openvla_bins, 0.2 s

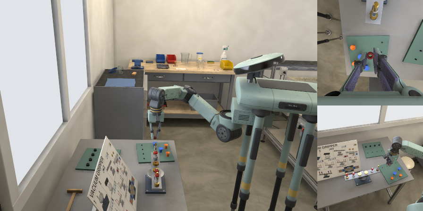R -20 169 1512, -4 93 36, -99 1 -13, 17. Base. Camera 860, 4 -93 -36

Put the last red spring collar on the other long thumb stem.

130 119 90 128 128 128 1 128 128 128
